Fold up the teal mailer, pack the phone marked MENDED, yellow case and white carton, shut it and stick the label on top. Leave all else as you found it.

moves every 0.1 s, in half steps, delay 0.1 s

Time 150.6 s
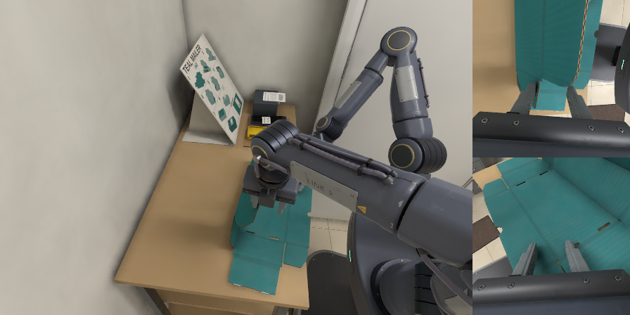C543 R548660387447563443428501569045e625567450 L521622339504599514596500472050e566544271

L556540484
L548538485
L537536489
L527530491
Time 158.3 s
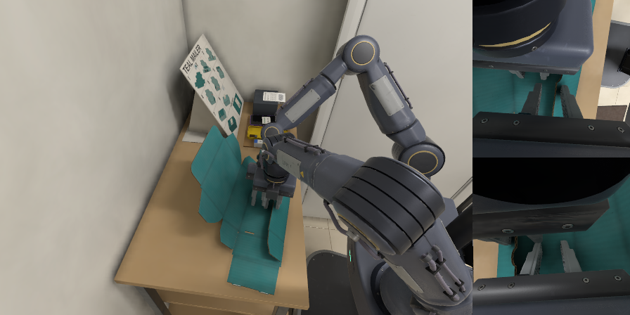C543 R519660367485581443403500525030e584563424 L527651362500600501597500475030e545555295

L541458480501500504486
L540462452
L538474420500500500479
L537486402499500496500
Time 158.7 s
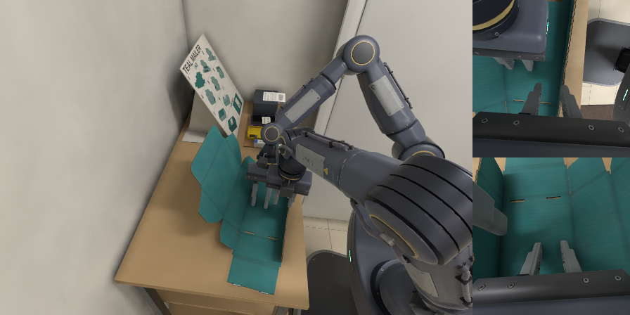C543 R519660367485581443403500525030e583563424 L535643357499600501597502475026e553549289

L535496400497500496488
L535506402
L533518402
L520538421
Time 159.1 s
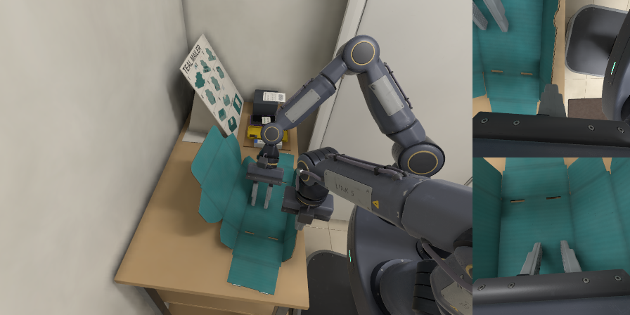C543 R519660367485581444403500525030e583563424 L544643333500600501597500475000e570542270

R504524499502500500500 L507554440
L502538467
hold
L500500500
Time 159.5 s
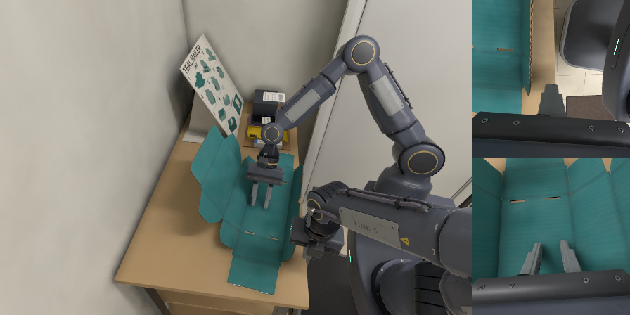C543 R519660367485581443403500525030e584563425 L546651322500600500597500475000e571542268

hold
hold
hold
L479524506508500519500
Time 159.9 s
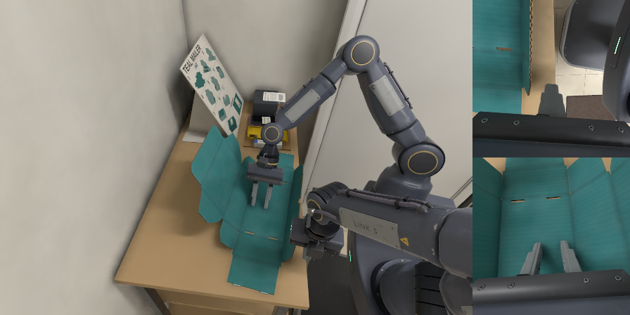C543 R519660367485581443403500525030e584563425 L545651322500600500597500475000e571542268

L455544512514500534500
L448532516518502523500
L446506516519502505500
L445496524520502496500
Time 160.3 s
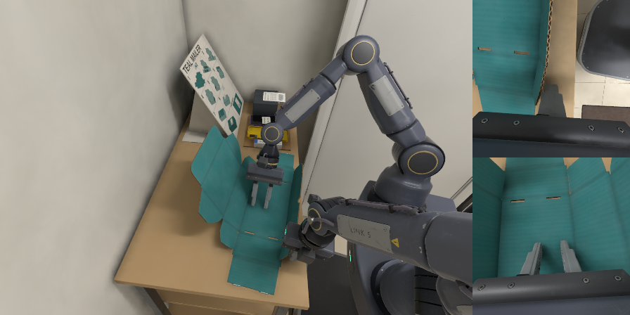C543 R519660367485581443403500525030e584563425 L537657325486598510595517475000e568543270

L450494538517502493500
L460494548510502488500
L471496550501500486500
L480498557497500482500
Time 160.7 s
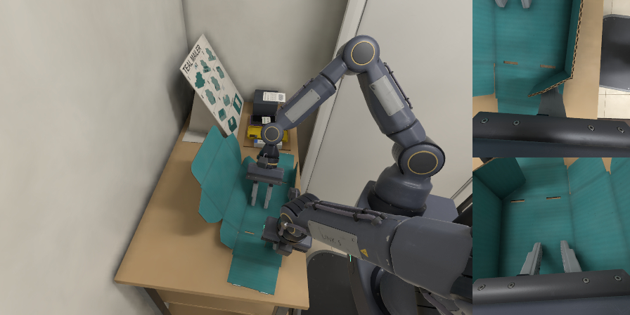C543 R519660367485581443403500525030e584563425 L526656335495598519596510475000e558548271

L494500554493502483500
L507504548490502490500
L517506540489500496500
L523508528488500502500
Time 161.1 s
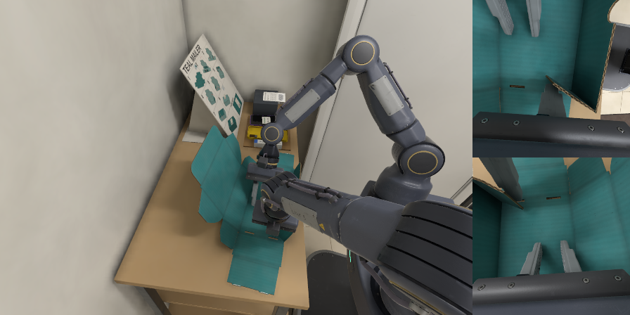C543 R519660367485581443403500525030e584563425 L526656344503599514597500474000e550551277

L526510522487500504500
L531512517485500505500
L531512515485500505500
L520508507
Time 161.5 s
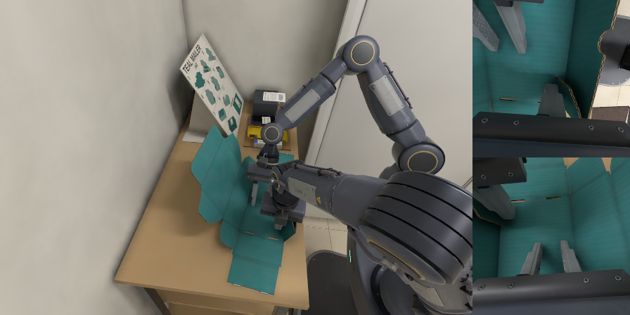C543 R519660367485581443403500525030e584563425 L533659349500600502597500474000e549551289

hold
L502500498
hold
hold
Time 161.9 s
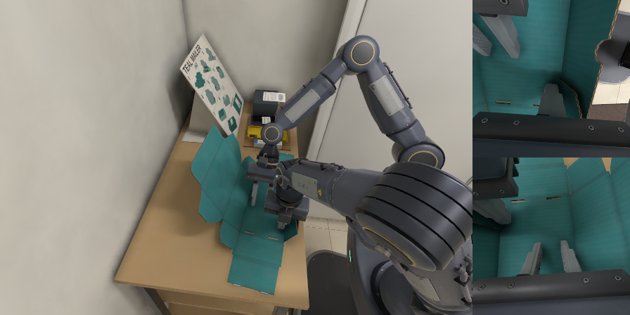C543 R519660367485581443403500525030e584563425 L534659349500600501597501474000e549551290

L483482509504500497500
L468462516506500497500
L472436505
L485418486498496500500
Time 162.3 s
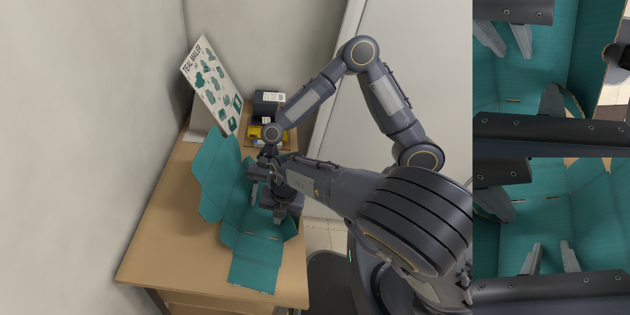C543 R519660367485581443403500525030e584563425 L529651351501600503597500474000e550551287

L489424472494484503500
L485442464494468503500
L479468461497450505500
L470488461497434507500
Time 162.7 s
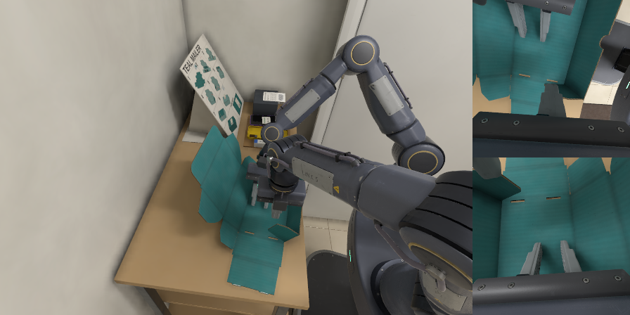C543 R519660367485581443403500525030e584563425 L526639345499600500600501491000e556547282

L465502462499428508500
L461504462502428512500
L456510459503430516500
L452518458504432522500
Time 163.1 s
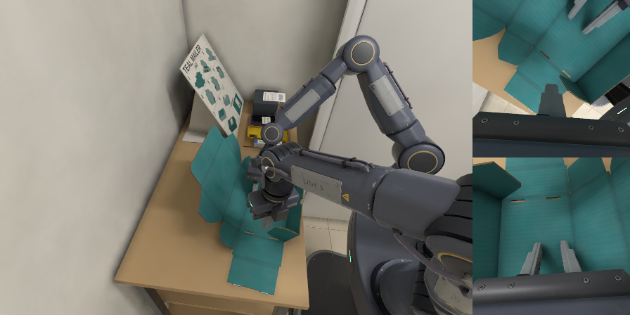C543 R519660367485581443403500525030e584563425 L517640336491600498587509548000e561544280

L447524455507434529500
L445528455508438533500
L438534461506440533500e490504514
L431540470505446530500e471512532
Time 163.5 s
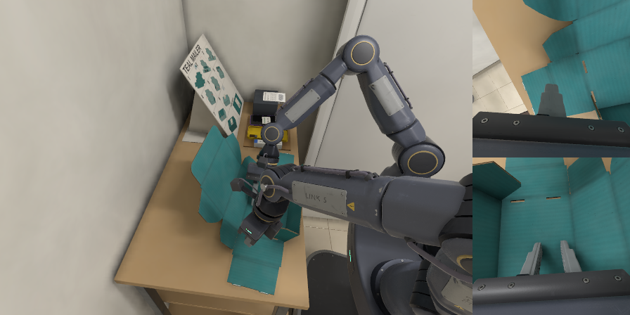C543 R519660367485581443403500525030e584563425 L505646326470595493551522583000e562544281

L421548490502456522500
L412552510501464514500
L415548524499474508500
L425538532503484504500
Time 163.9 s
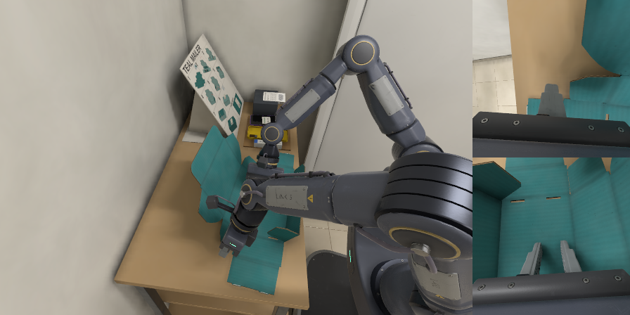C543 R519660367485581443403500525030e584563425 L487657327462591484524526594000e549551294

L457522544516496497500
L493506550527502493500
L523490528525504491500
L542482507518504489500
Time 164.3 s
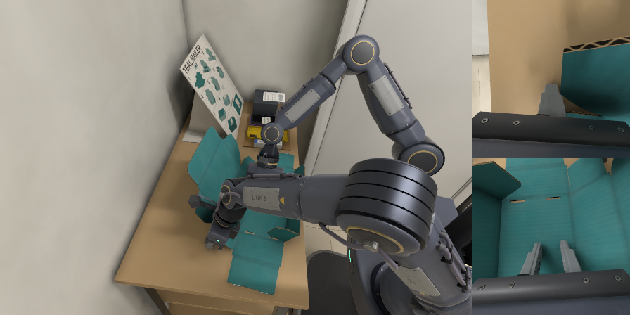C543 R519660367485581443403500525030e584563425 L482659335465594495523513596000e545555295

L560482505515508481500
L570488516514512475500
L571492524511524480500
L565486525506534487500
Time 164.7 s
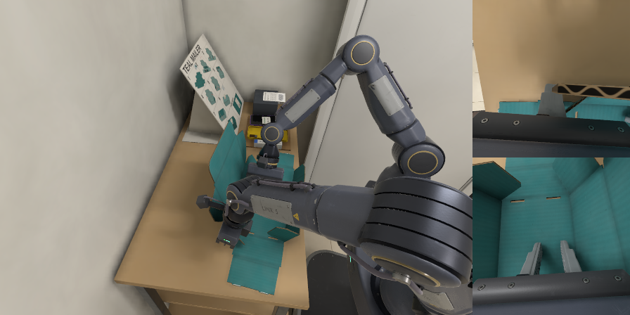C543 R519660367485581443403500525030e584563425 L496655338480598509534498594000e548552284

L558486526501542494500
L550490529495552497500
L542494529490562502500
L532498533487568504500
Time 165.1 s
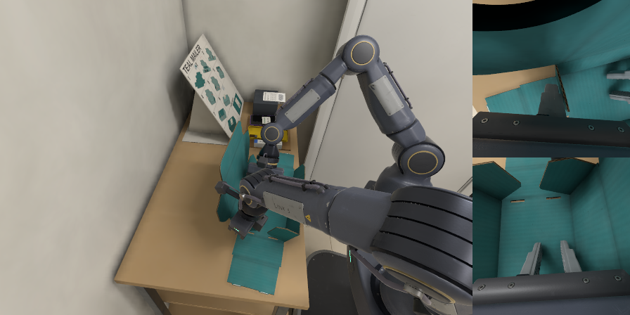C543 R519660367485581443403500525030e584563425 L506653344487598513566499575000e549551282

L521504535485572505500
L510510535485572507500e471524518
L502516532485570507500
L495520529485568505500
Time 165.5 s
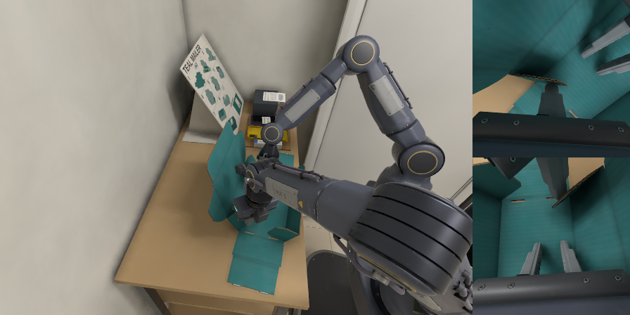C543 R519660367485581443403500525030e584563425 L509655351488599508595509531000e544556286

L491522528485564505500
L491522526487558504500
L493514518492536503500
hold
